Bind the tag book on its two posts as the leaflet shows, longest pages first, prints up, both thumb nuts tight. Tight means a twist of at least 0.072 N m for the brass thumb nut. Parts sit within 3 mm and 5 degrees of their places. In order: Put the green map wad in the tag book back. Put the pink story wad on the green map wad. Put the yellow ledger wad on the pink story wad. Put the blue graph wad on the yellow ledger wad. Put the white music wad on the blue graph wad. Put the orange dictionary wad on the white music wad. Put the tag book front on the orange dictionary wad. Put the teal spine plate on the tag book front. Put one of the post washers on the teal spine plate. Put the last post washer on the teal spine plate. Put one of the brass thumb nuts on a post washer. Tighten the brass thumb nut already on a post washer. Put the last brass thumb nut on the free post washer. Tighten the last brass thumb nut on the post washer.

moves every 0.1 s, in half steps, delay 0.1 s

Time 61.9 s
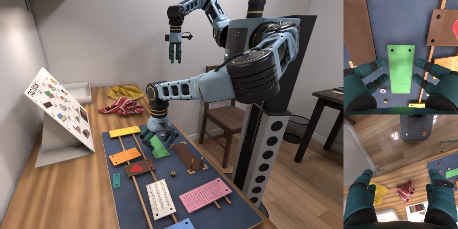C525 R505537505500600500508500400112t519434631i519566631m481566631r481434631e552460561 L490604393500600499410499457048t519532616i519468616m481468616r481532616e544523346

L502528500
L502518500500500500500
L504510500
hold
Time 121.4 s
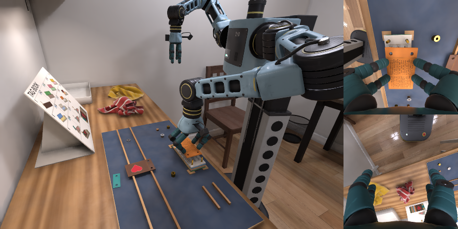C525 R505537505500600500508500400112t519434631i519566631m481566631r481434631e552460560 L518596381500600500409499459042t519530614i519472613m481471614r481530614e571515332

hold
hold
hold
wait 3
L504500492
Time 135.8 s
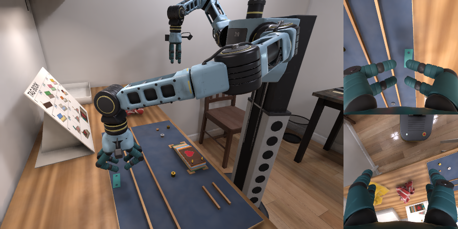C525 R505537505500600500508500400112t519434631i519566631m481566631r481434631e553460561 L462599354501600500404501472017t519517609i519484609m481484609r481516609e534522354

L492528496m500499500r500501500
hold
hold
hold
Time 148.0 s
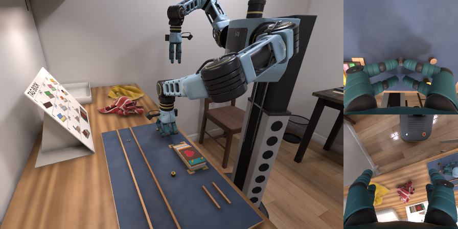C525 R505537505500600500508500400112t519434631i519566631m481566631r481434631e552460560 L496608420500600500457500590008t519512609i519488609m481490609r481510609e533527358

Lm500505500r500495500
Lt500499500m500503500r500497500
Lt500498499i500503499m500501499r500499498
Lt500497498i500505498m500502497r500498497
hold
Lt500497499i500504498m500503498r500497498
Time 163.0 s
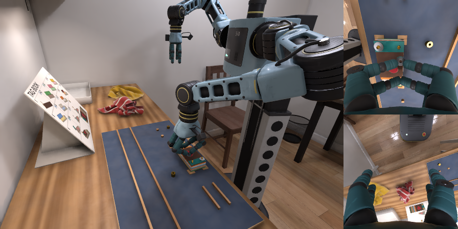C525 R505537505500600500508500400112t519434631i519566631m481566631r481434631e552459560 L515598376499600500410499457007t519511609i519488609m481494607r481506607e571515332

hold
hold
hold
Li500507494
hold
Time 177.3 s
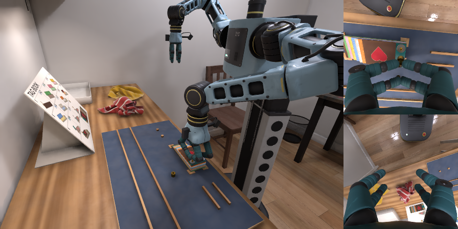C525 R505537505500600500508500400061t519461631i519539632m481539632r481461632e553460561 L520596367500600500549500413004t519510609i519490609m481494607r481505608e581512331

L524502513
L524502513
L516502509
L510504504
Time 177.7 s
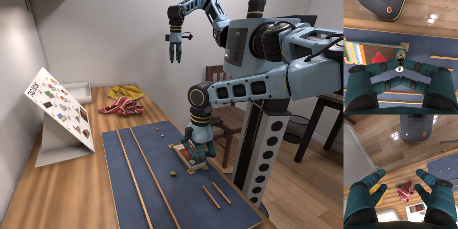C525 R505537505500600500508500400061t519461631i519539632m481539632r481461632e553460561 L524596369500600500549500413004t519510609i519490609m481494607r481505608e583512331

L504508502
L502510502
L502510500
L502508500
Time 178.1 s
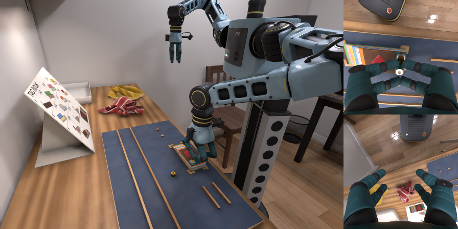C525 R505537505500600500508500400061t519461631i519539632m481539632r481461632e552460561 L524598370500600500549500413004t519510609i519490609m481494607r481505608e582512331

hold
hold
hold
R494496506496500502500 L500502504500524500500
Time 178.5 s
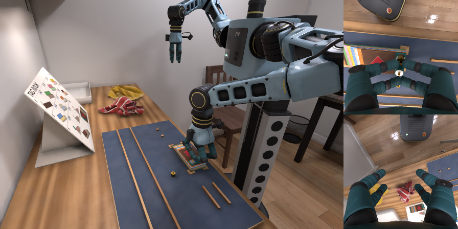C525 R505537505500600500508500400061t519461631i519539632m481539632r481461632e552460561 L524598370500600500549500413004t519510609i519490609m481494607r481505608e582512331

R484494513488498506500 L500502508500552500500
R465490529476496513500 L499502516500588500500
R448492546465496521500 L499502520500616502500
R434506568453494528500 L503502522500636502500
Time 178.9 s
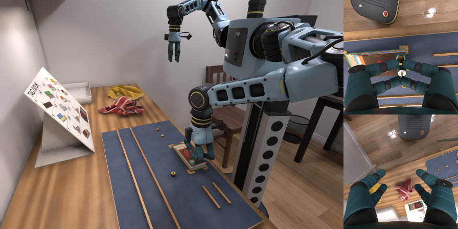C525 R501536507496600491509491401061t519461631i519539632m481539632r481461632e556467569 L524598371500600500518500402004t519510609i519490609m481494607r481505608e580513331

R425526580447494532500 L507502522500640502500
R432550568447494528500 L511502520500630500500
R445570542453494525500 L511502516500616500500
R455582517459492521500 L514502512500606500500
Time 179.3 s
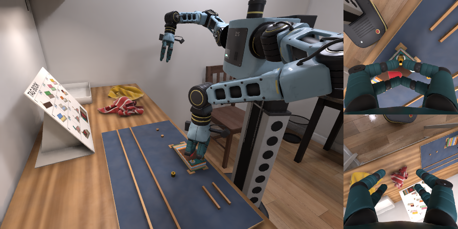C525 R488541519481590461516463408062t519461631i519539632m481539632r481461632e563495583 L524598375500600500444500417004t519510609i519490609m481494607r481505608e580514331

R460600487461490517500 L518502511502614500500
R463614461462490511500 L522502509502628500500
R470620431464490505500 L524502505500640500500
R477614403466490501500 L524502501500644500500
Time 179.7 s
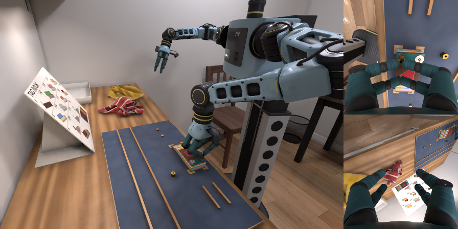C525 R481558516478576439525444421062t519461631i519539632m481539632r481461631e561515584 L527598376500600500404500472004t519510609i519490609m481494607r481505608e581513331

R486600379470488497500 L524502497502644500500
R492584364474486493500 L524502491502646500500
R499570354480486491500 L520502487502646500500
R505556350482486489500e438586424 L519502483500646500500
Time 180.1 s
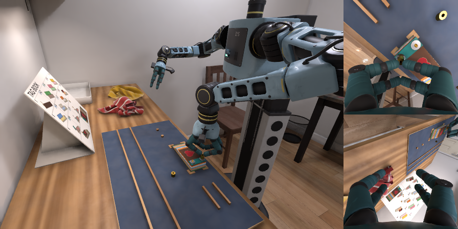C525 R478574496485565425529431434062t519461631i519539631m481539631r481461631e552540573 L531598376500600500415500553004t519510609i519490609m481494607r481505608e584512331

R513544346486484488500e437568420 L515502480500646500500
R519534345488484486500 L511502478500644500500
R525524343492484486500 L505502478500644500500
R531516343495484484500 L501502476500646500500
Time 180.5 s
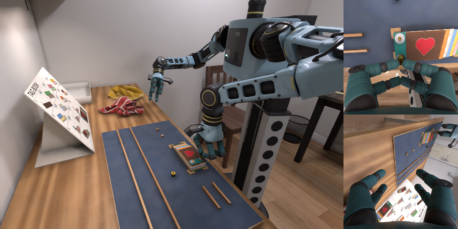C525 R481582470497559419529423443062t519461631i519539631m481539631r481461631e542551559 L533598373500600500484500599004t519510609i519490609m481494607r481505608e587509330

R537510343499484484500 L495502478500646500500
R543506345501484484500 L491502480500646500500
R549504348505484484500 L487502484500646500500
R555504350507484484500 L482502485500646500500
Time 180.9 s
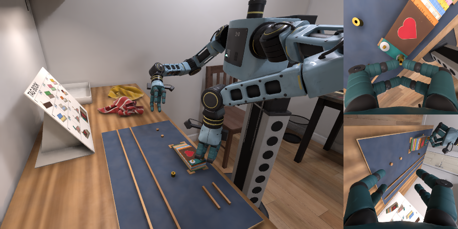C525 R487584443511558419527420447062t519461631i519539631m481539631r481461632e532556542 L532598369500600500563500577004t519510609i519490609m481494607r481505608e588508331

R563508352510484486500 L480502491498646500500
R569516356512484488500 L480502495498642500500
R574526362516486493500 L482502499498622500500
R576532368520488495500 L486502502500596500500
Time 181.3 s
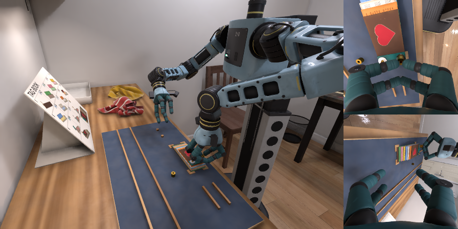C525 R497586418524561424526421445062t519461631i519539631m481539631r481461632e526556522 L528598367500600500600500505004t519510609i519490609m481494607r481505608e586510330

R574538386520490497500 L492502502500558500500
R565538406518492501500
R550538434514494502500
R533534457510496502500 L500502502498504500500
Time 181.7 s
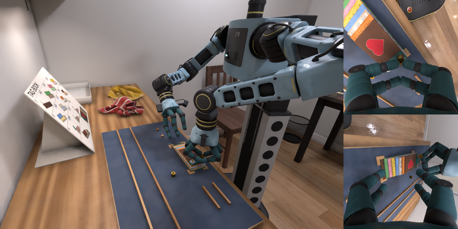C525 R509593399530568433529427438062t519461631i519539631m481539631r481461632e526554504 L527599367500600501596500472004t519510609i519490609m481494607r481505608e585510330

R519532479
R508530492t500506500i500494500m500494500r500506500
R504526500t500512500i500488500m500488500r500512500
R504526498t500512500r500512500
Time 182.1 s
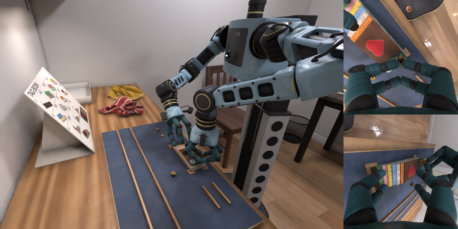C525 R512597396530571436530429436055t519465631i519537632m481537632r481465631e526554501 L527598367500600500596499471004t519510609i519490609m481494607r481505608e585510330

R506522494t500512500i500488499m500488499r500512500
Rt500511500i500487499m500487499r500511500
R510512488498500498500t500498501i500487500m500487500r500507501
Ri500488500m500488500r500496501
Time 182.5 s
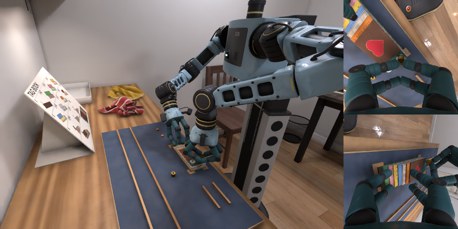C525 R511600398529572437530430435029t519477631i519522631m481522631r481477630e526554501 L527598367501600500596499471004t519510609i519490609m481494607r481505608e585510331

Rt500505499i500494498m500494498r500507499
hold
Ri500500498m500500498r500508499
hold
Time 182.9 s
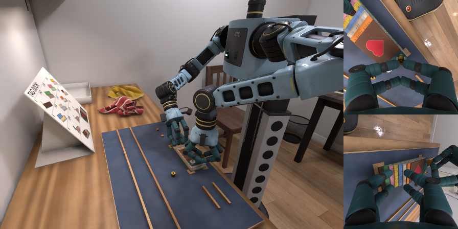C525 R511600398529572437530431434020t519477630i519514629m481514629r481478630e526554501 L527598367501600500596499471004t519510609i519490609m481494607r481505608e585510331

R512506486t500504500i500502500m500502500 L504502500498486502500t500497499i500505497m500503498r500497498
R510504488t500502500i500504501m500504501r500503500 L508500500494464504500t500499500i500499500m500500501r500499500
R508504492t500500501i500507502m500507502r500500501 L512500500492430502500t500502500i500498500m500498500r500502500
R506504496i500507502m500507502r500499502 L518500503490394500500t500505500i500495500m500496500r500504500
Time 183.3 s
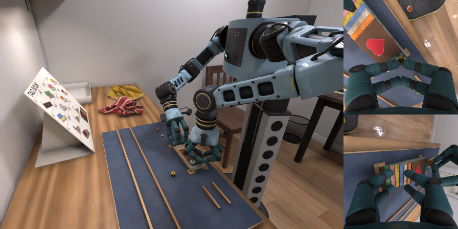C525 R511600398529572437530431434022t519478630i519516630m481516630r481478629e526554501 L527598367500600498598500482004t519510609i519490609m481493608r481506608e585510331

L522500503488368498500i500496500r500504499
R506506496t500500501 L524498507488356496500t500502500m500495500r500506500
Rr500499502 L522498511490352496500
L517498517492352494500m500497501r500504501
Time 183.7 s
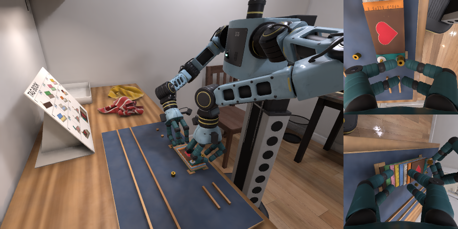C525 R511600398529572437530430435027t519478631i519522631m481522631r481478630e526554502 L531598368505600493584499554013t519515609i519486609m481489608r481511608e584512331

Rt500499501 L513498518496352494500m500498501
Rr500498502 L509498520498352496500
L505500522500350498500
Rt500498501r500497502 L501500522500350500500
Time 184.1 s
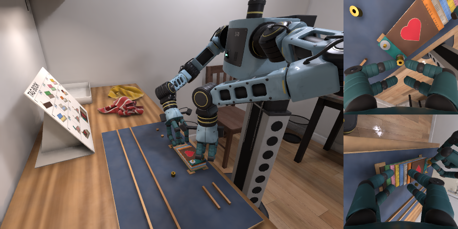C525 R511600398529571436530430435027t519478631i519522631m481522631r481479631e526554502 L533598372512599499512500599013t519514609i519486609m481486609r481514609e583512331

L495500520500350500500
L489500518500352500500
Rr500497502 L485500516500352500500
Rr500496502 L484500513502352500500
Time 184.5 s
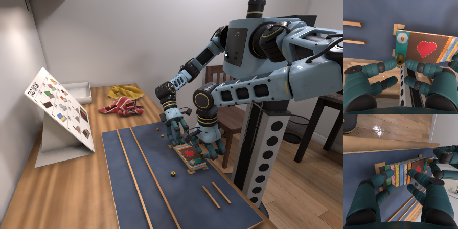C525 R511600398529571436530430435028t519478631i519522631m481522631r481479631e526554502 L532598375509599508431500573013t519514609i519486609m481486609r481514609e584512331

L482500509502352500500
Rt500498501 L480500503502352500500
L478500497500350500500
Rt500497500 L478498493500350500500
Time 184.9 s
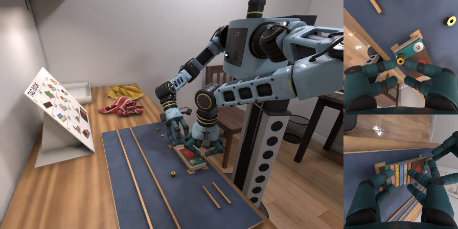C525 R511600398529571436530430435028t519478631i519522631m481522631r481478631e526554502 L528598377499599512400500494013t519514609i519486609m481486609r481514609e585510330

Rr500495502 L480500487500350500500
L485500483502352500500
L489500480502352500500
L493500478500352500500
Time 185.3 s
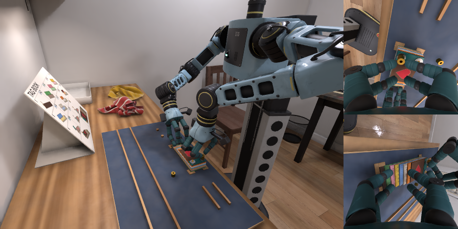C525 R511600398529571436530430435029t519477631i519522631m481522631r481478631e526554502 L524598375490599507441500420013t519514609i519486609m481486609r481514609e585510330

L497500478500350500500
L501500478500350500500
Rt499499501 L505500478500364500500t500495500i500505500m500505500r500495500
Rr500495502 L507500482500392500500
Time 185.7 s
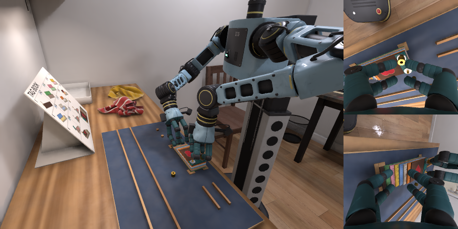C525 R511600398529571436530430435029t519477631i519522631m481522631r481478631e526555502 L524598371488599497523500403012t519514609i519486609m481486609r481514609e585511330

Rt499500500 L506500488500432500500t500495500m500505500
Rr500494501 Lt500501500i500505500m500505500r500495500
Rt500499500 Li500505500m500505500r500495500
Li500499500r500495500
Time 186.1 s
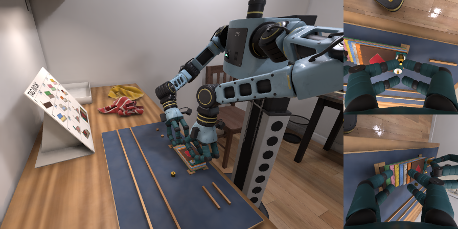C525 R511600398529571436530430435029t518477631i519522631m481522631r481478631e526555502 L524598369490599493559500419004t519511609i519491609m481493609r481508609e584511330

Rt501499500r500494502 Lt500497499i500502498m500502498r500499498
Lt500494497i500506495m500505495r500495495
Lt500492495i500510493m500509492r500491492
Rt500500501 Li500511492m500509492
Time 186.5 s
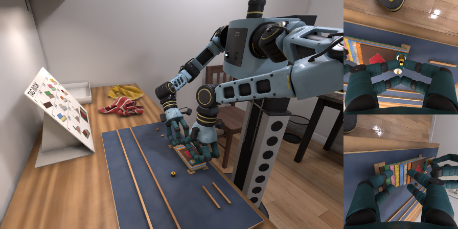C525 R511600398529571436530430435029t519477631i519522631m481522631r481478630e526555502 L524598369490599493559500419004t519511609i519491609m481495608r481506608e584511330

Rr500493503 L500500500500514502500
L498500504500536502500t500492495
L496500510500572502500
L495500516500606500500
